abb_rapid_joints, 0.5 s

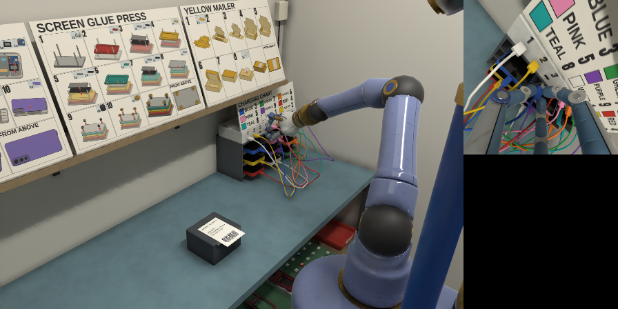R joints 75 44 47 92 22 11 -2, 629 -368 189, 81 -9 -57, 17 -90 39, 13, tips 0 -17 147, 11 6 144, -13 8 146. Torso joints 461. Base. Camera -129 725 759, 59 -67 -45, -75 -66 0
MoveAbsJ [75.4,43.6,47.4,92.2,21.8,10.9,-2.1], vmax, fine, tool0;
g_MoveTo 13.5;
Set_thumb [0.0,-16.6,146.8];
Set_index [10.6,6.2,144.1];
Set_middle [-12.9,8.3,146.2];
Set_torso [460.7];
Set_base [0.0,0.0,0.0];

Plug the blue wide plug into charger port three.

MoveAbsJ [66.7,43.9,37.9,81.1,18.5,25.0,1.8], vmax, fine, tool0;
g_MoveTo 0.3;
Set_thumb [0.0,-12.0,145.0];
Set_index [10.6,6.2,144.6];
Set_middle [-7.8,4.1,144.2];
